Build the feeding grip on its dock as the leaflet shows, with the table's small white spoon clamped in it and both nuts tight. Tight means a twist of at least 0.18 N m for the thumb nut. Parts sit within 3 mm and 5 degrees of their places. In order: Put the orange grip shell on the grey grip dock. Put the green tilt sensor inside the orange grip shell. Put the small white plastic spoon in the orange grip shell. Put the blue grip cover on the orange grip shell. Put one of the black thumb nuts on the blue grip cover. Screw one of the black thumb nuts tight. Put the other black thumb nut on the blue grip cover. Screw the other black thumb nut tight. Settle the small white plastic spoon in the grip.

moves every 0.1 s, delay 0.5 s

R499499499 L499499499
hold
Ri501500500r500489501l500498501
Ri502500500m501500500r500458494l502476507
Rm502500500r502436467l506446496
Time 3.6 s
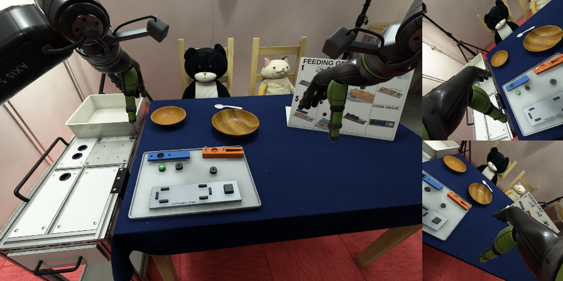C539 R558557342500600500487500599096t515488623i521606624m504606625r487607622l472604602e621546287 L458556355500600500512500401096t515512623i521394624m504394625r487393622l472396602e401541293

Rm502500500r503447447l507438468
Ri501500500r502475452l504460454
hold
Rl501500485
Rt500501500i500499500m500499500r500500498l501500494
R503499507t500512501i500485501m500488500l501500496 L491499492
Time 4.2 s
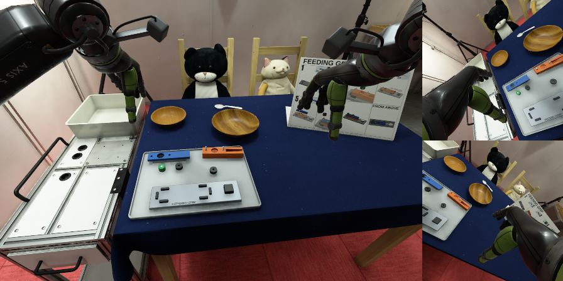C539 R558557342500600500487500599096t515488623i523605624m505606625r488565615l474579609e621546287 L458556355500600500512500401096t515512623i521394624m504394625r487393622l472396602e401541293

R509498520 L477499482
R512498528t500514501i500487500m500488500 L467498476
R513498530t500512500i500489500m500488500 L464498475
R513499530t500513500i500488500m500488500 L465499474
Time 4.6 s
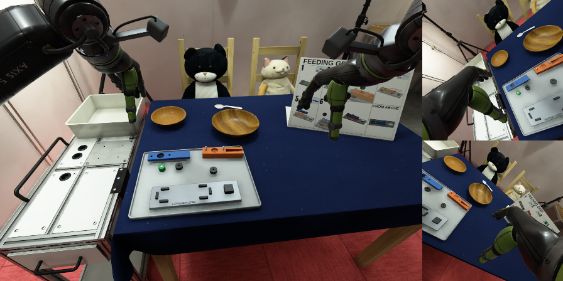C539 R558557342500600500487500599096t515488623i524605624m506606625r490540567l478539563e621546287 L458556355500600500512500401096t515512623i521394624m504394625r487393622l472396602e401541293

R514499531t500513500i500488500m500488500 L466498474
R514499530t500511500i500495500m500489500 L466498475
R514499530t500503500i500496500m500495500 L466498475
R511499522t500502500m500495500 L475499481
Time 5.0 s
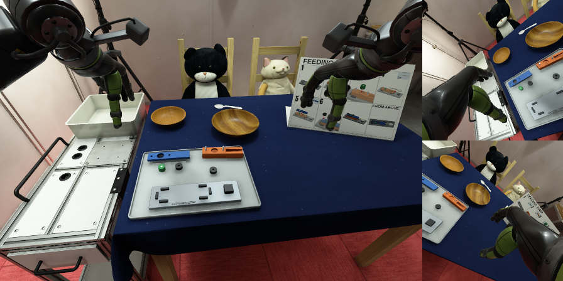C539 R561557350500600500487500599078t515500624i524590625m506595625r490540567l479539560e620546288 L449556349500600501512501401096t515512623i521394624m504394625r487393622l472396602e394542287

R504499509m500499500 L489499491
Rt500508499i500496499m500495499r500501498l500500498
Rt500504500i500498500m500498500r500500499l500500499
Rt501509499i500495500m500495499r500501498l500500498
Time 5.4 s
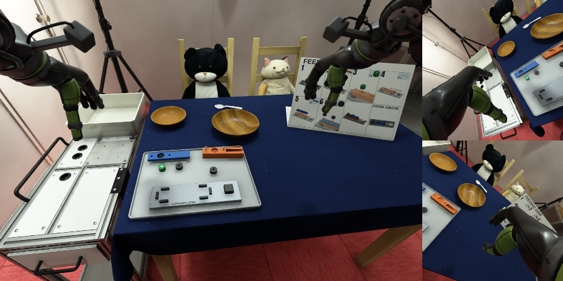C539 R568557363500600499487501599049t515515624i524578625m506580625r490540567l479539560e617547292 L435556338500600501512501401096t515512623i521394624m504394625r487393622l472396602e382545275

Rt500497500i500502500m500501500r500500501l500500501
Ri500502500
R499497498 L499498498
hold
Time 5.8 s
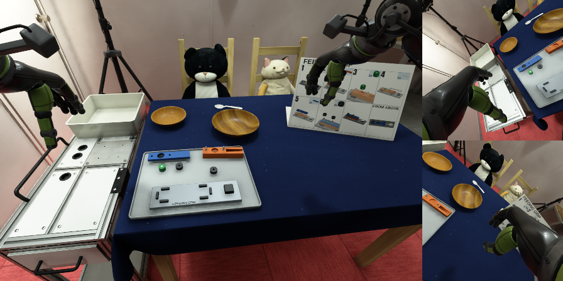C539 R570557370501600500487500599043t515518624i524575625m506576625r490540566l479539559e616547294 L428556333500600501512500401096t515512623i521394624m504394625r487393622l472396602e378546269

hold
hold
B500500504
B500501516
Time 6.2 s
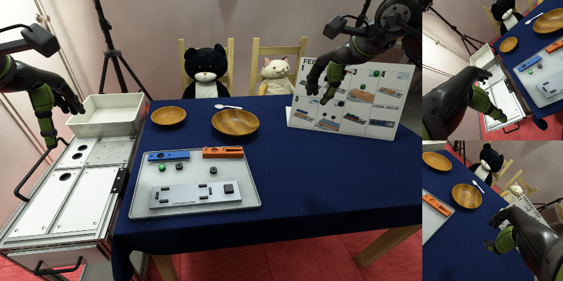C539 R570557369501600500487500599039t515520624i524574625m506574625r490540566l478539559e616547294 L429556333500600500512500401096t515512623i521394624m504394625r487393622l472396602e378546269

B499503533
B498504549
B498505560
B498505566
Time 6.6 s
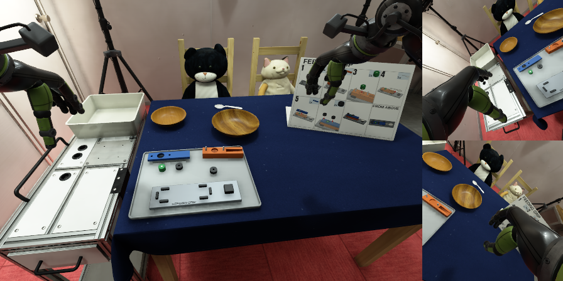C539 R570557369501600500487500599042t515518624i524575625m506575625r490540566l478539559e616547294 L428555333500600500512500401096t515512623i521394624m504394625r487393622l472396602e378546269

B498505567
B499505562
B499504553
B499503539
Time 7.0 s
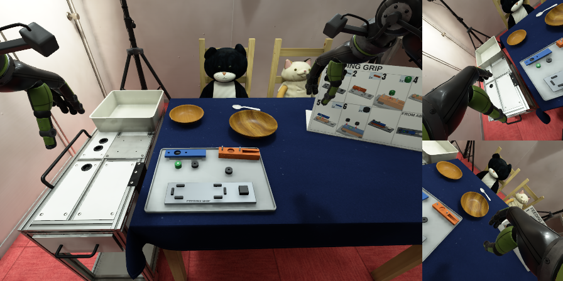C539 R570557369500600500487500599042t515518624i524575625m506575625r490540566l478539559e617547291 L428555333500600500512500401096t515512623i521394624m504394625r487393622l472396602e379546271

B499502523
hold
hold
hold
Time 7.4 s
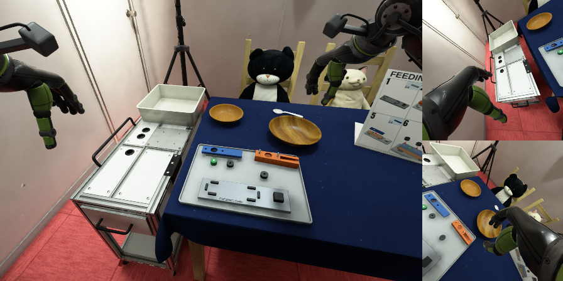C539 R570557369501600500487500599042t515518624i524575625m506575625r490540566l478539559e617547292 L428555333500600500512500401096t515512623i521394624m504394625r487393622l472396602e380546271

hold
hold
hold
hold
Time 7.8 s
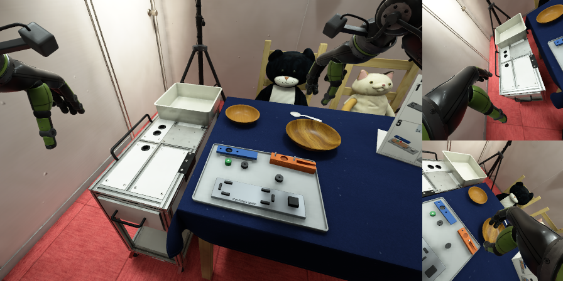C539 R570557369501600500487500599042t515518624i524575625m506575625r490540566l478539559e616547294 L428555333500600500512500401096t515512623i521394624m504394625r487393622l472396602e379546269

R498499499500500501500
R495499499500501503500
R490499498499501506500e501498498
R486499497498501509500e501496498
R483498497498502512500e501497498
R479498497497503515500e501496498
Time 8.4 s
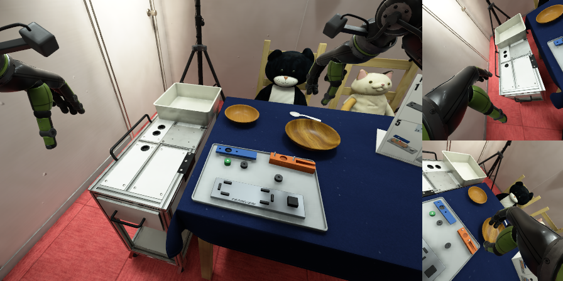C539 R570557369501600500487500599042t515518624i524575625m506575625r490540566l478539559e616547294 L428555333500600500512500401096t515512623i521394624m504394625r487393622l472396602e378546269

R476497496496504518500e501496498
R474494495494505521500e501496498
R472493494492507524500e501495498
R470490493490508527500e502494496
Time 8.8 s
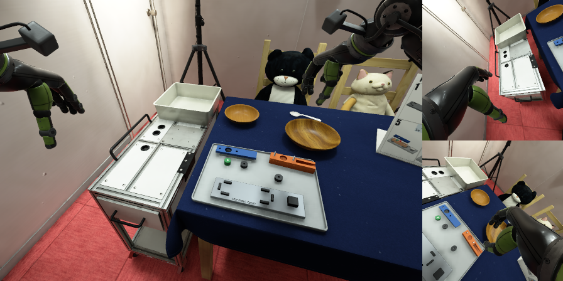C539 R565557369490599498489501599042t515518624i524575625m506575625r490540566l478539559e616545293 L428555333500600500512500401096t515512623i521394624m504394625r487393622l472396602e378546269

R470487493488509529500e502494496
R471483493485511531500e502495496
R473479495482513533500e503493494
R476476497478515536500e503493494
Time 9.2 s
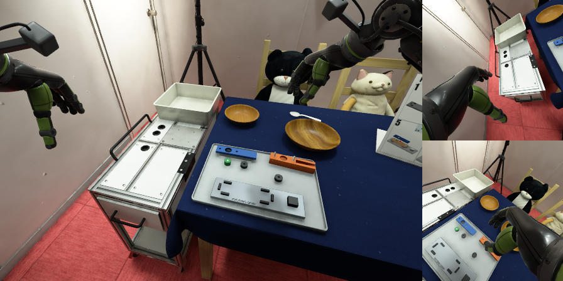C539 R555556367467594493494505600042t515518624i524575625m506575625r490540566l478539559e616544293 L428555333500600500512500401096t515512623i521394624m504394625r487393622l472396602e378546269

R481472501475516538500e503495494
R488470505472518539500e503493493
R495468510469519541500e504492491
R503468515467520543500e504494492
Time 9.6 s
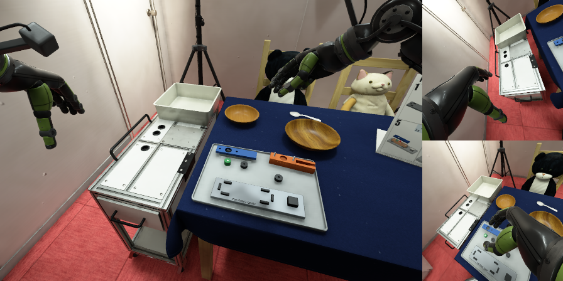C539 R540550364430570485502523597042t515518624i524575625m506575625r490540566l478539559e617542291 L428555333500600500512500401096t515512623i521394624m504394625r487393622l472396602e378546269

R513471521464521544500e504496492
R523475526461521546500e504496492
R531480529459521548500e504496492
R530487528459520548500e502496495
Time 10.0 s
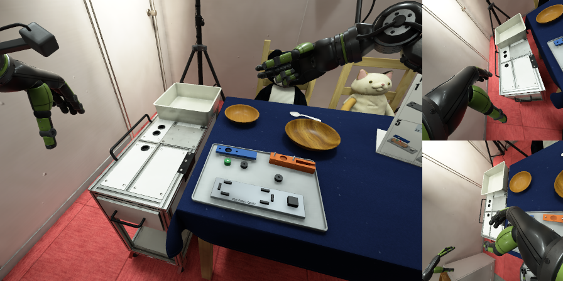C539 R531536365402516491502558581042t515518624i524575625m506575625r490540566l478539559e619539288 L428555333500600500512500401096t515512623i521394624m504394625r487393622l472396602e378546269

R516496525461516545500
R503504522463512543500
R497512520463510542500
R497518517463510542500
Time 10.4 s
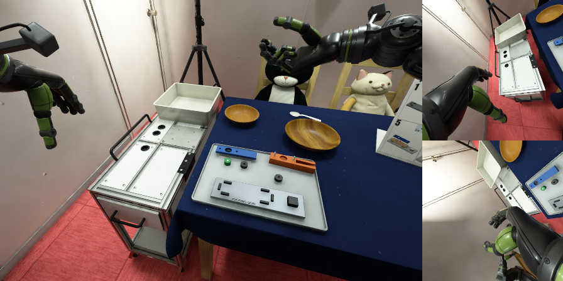C539 R536522376415457530473585544042t515518624i524575625m506575625r490540566l478539559e620536284 L428555333500600500512500401096t515512623i521394624m504394625r487393622l472396602e378546269

R497522514464511542500
R497527511465511541500e493502510
R496531508465511540500e492500510
R495532505466512539500e493500509
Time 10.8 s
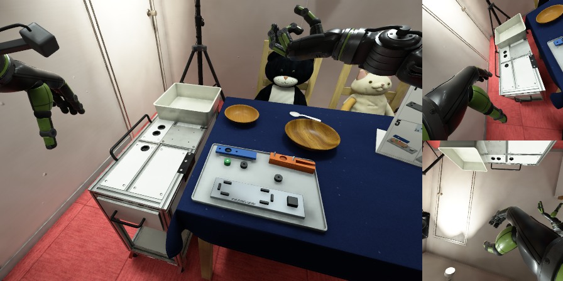C539 R546519390464447577425565509042t515518624i524575625m506575625r490540566l478539559e620535285 L428555333500600500512500401096t515512623i521394624m504394625r487393622l472396602e378546269

R494534501468513538500e493502510
R493536498469515536500e493501509
R493536496470515534500e492500509
R492534493472516531500e493503509
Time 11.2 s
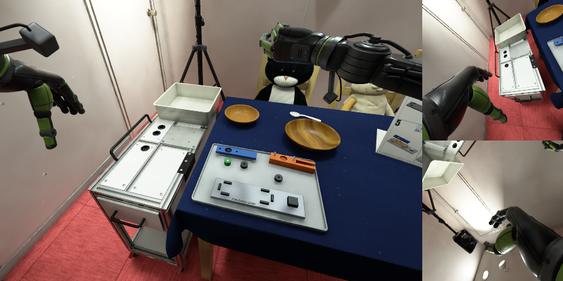C539 R547531398501487599401510503042t515518624i524575625m506575625r490540566l478539559e616535290 L428555333500600500512500401096t515512623i521394624m504394625r487393622l472396602e378546269

R492533491474516529500e492501509
R493532489476517526500e493501508
R506537489476521523500e496503505
R528549488474526519500e502503499
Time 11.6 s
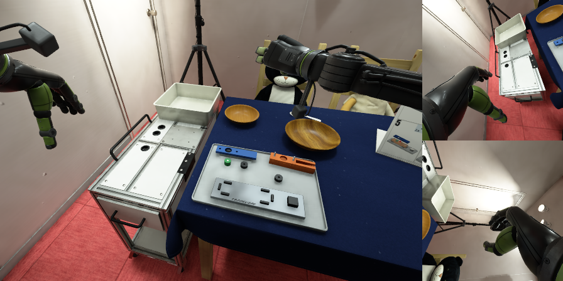C539 R545548399513540591412462530042t515518624i524575625m506575625r490540566l478539559e613535294 L428555333500600500512500401096t515512623i521394624m504394625r487393622l472396602e378546269

R544555485474530515500e506506496
R546551481476530512500e506504495
R540546478479528510500e505504496
R534537478482525507500e504504497
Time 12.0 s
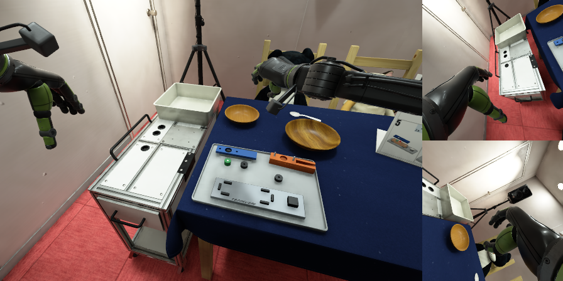C539 R542565395506576564445449566042t515518624i524575625m506575625r490540566l478539559e610536297 L428555333500600500512500401096t515512623i521394624m504394625r487393622l472396602e378546268

R527530479485521505500e503501497
R522524481488518504500
R517517484491514503500
R511512488493509501500
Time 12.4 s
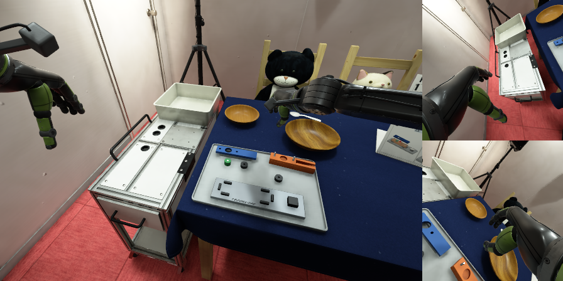C539 R557588387504596529491471595042t515518624i524575625m506575625r490540566l478539559e612538296 L428555333500600500512500401096t515512623i521394624m504394625r487393622l472396602e378546268

R506506493496505500500
R502502497
hold
R500499499500500500500
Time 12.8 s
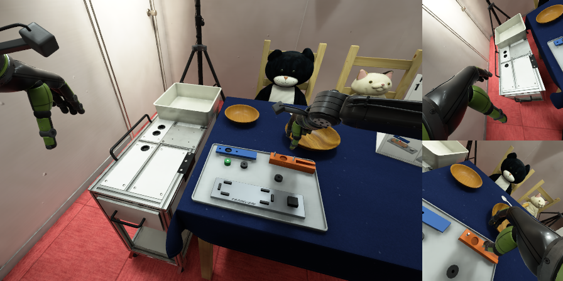C539 R569603378500600506525494597042t515518624i524575625m506575625r490540566l478539559e614539294 L428555333500600500512500401096t515512623i521394624m504394625r487393622l472396602e378546268

hold
hold
R500506499
R500515499
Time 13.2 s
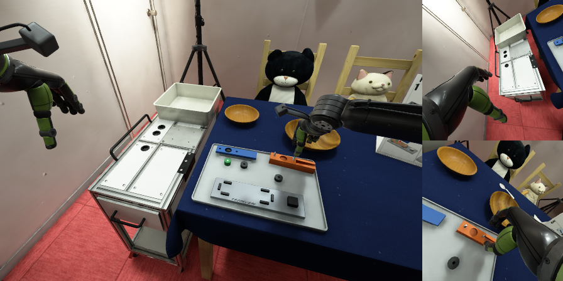C539 R573606374499600500534501594042t515518624i524575625m506575625r490540566l478539559e615540294 L428555333500600500512500401096t515512623i521394624m504394625r487393622l472396602e378546269

R500519499500499499500
R500519499
R499518499
R500516499e500510502
R500511499
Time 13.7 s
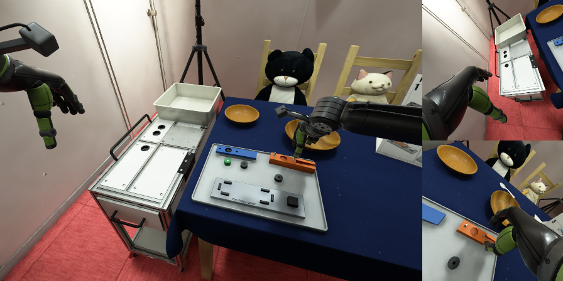C539 R573609374499600499534501594042t515518624i524575625m506575625r490540566l478539559e615541294 L428555333500600500512500401096t515512623i521394624m504394625r487393622l472396602e378546269

R500507499
hold
hold
hold
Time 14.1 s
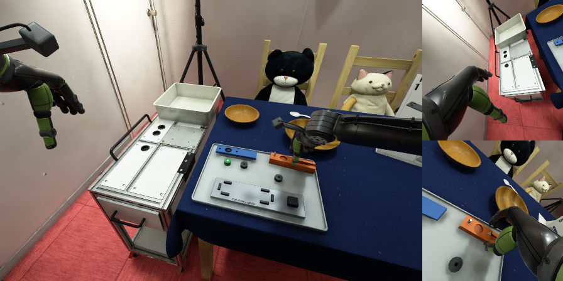C539 R573617374500600499533501594042t515518624i524575625m506575625r490540566l478539559e614544296 L428555333500600500512500401096t515512623i521394624m504394625r487393622l472396602e378546269

R500499499t500510500i500490500m500490500
Rt500504500i500498500m500499500l501500500
Ri500498500m500498500
Rt500501500i500499500m500499500
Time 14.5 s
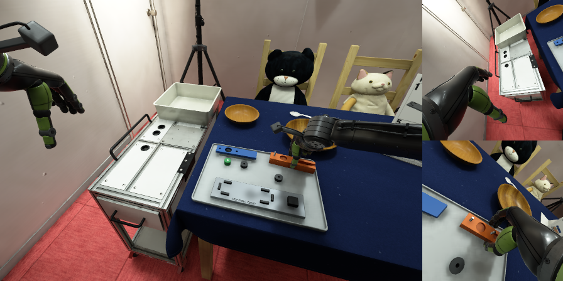C539 R573620374500600499533501594042t515518624i524575625m506575625r490540566l478539559e614546296 L428555333500600500512500401096t515512623i521394624m504394625r487393622l472396602e378546269

Rt501510498i500493499m500493499r500500498l500500499
Rt501518496i499489498m500490497r500500497l500500497
Rt502521494i499489497m500490496l501500497
Rm500490497r500500497
Ri499489497r500500497l501501498
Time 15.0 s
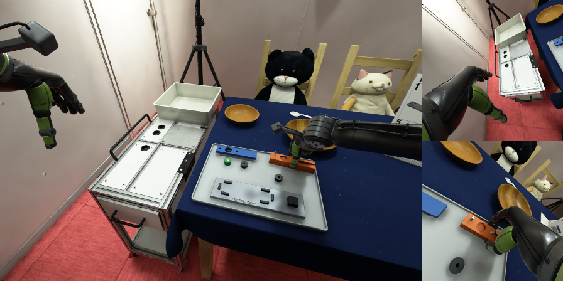C539 R573620374500600499533501594035t515522624i524572625m506572625r490540566l479539559e614546296 L428555333500600500512500401096t515512623i521394624m504394625r487393622l472396602e378546269

Rl501500498
Rr500500497l500500498
Rl500500498
hold
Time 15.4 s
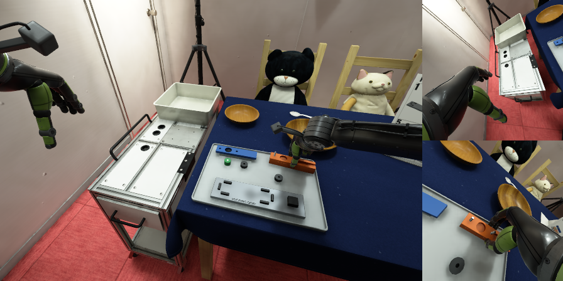C539 R573620374500600499533501594029t515525624i524568625m506568625r490540563l479539557e614546296 L428555333500600500512500401096t515512623i521394624m504394625r487393622l472396602e378546269

R499494500r500501497l500501498
R499485500
R497477497
R492474493r500501499l500501499
R481477486500499500500
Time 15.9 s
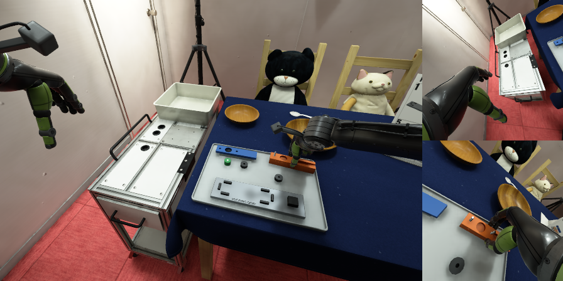C539 R573620374500600499533501594029t515525624i524568625m506568625r490540560l479540554e614546296 L428555333500600500512500401096t515512623i521394624m504394625r487393622l472396602e378546269

R466485476500498500500
R457493469500497500500r499501499l500501499e491491508
R454497467500497500500e487491512
R454498468500498500500e482492516
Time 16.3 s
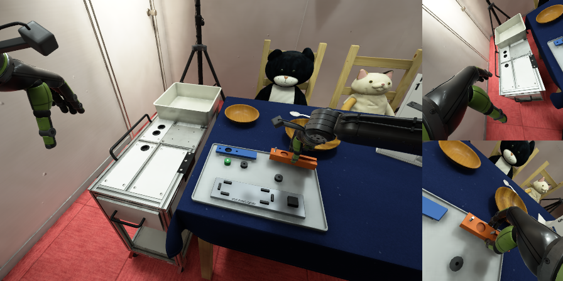C539 R571612373500600500533500594029t515525624i524568625m506569625r490541557l478541552e615544295 L428555333500600500512500401096t515512623i521394624m504394625r487393622l472396602e378546269

R454499467499498500500e478494519
R454499467499497500500e475494520
R454502467e471494522
R462507472499498501500
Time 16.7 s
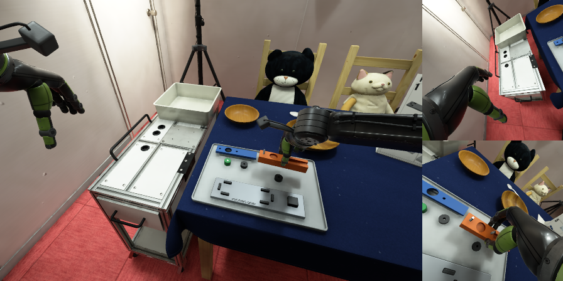C539 R557609363500600500530500595029t515525624i524568625m506569625r490542557l478542551e613542296 L428555333500600500512500401096t515512623i521394624m504394625r487393622l472396602e378546269

R475511482
R489511491500499500500
R497506497500499500500
hold
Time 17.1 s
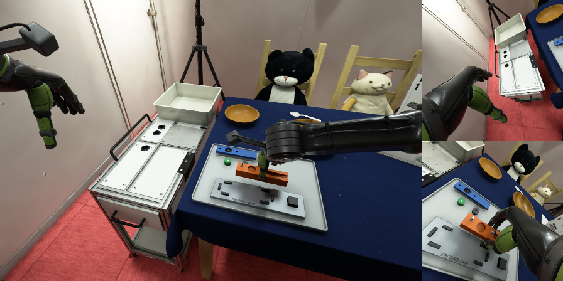C539 R537609349500600500527500596029t515525624i524568625m507569625r490542556l478542551e604539304 L428555333500600500512500401096t515512623i521394624m504394625r487393622l472396602e379546269

hold
hold
hold
hold
